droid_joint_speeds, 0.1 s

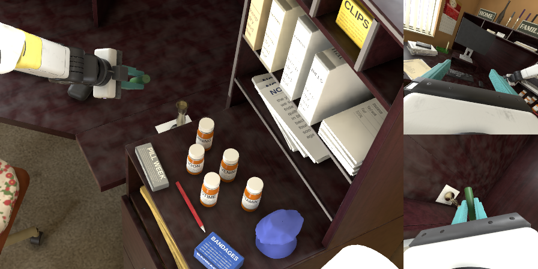R joints 42 37 -15 98 70 -14 -1, 451 -780 922, 17 -70 -69, 75 -36 56, 21. L joints -11 17 -4 143 132 65 23, 549 -82 1130, 62 -78 -8, -75 -62 22, 110. Camera -506 -354 2148, 49 -33 -81, -46 -89 8

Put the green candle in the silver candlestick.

[0.10, 0.02, -0.26, -0.17, -0.65, 0.53, -0.81, 1.00, 0.00, 0.00, 0.00, 0.00, 0.00, 0.00, 0.00, 0.00]
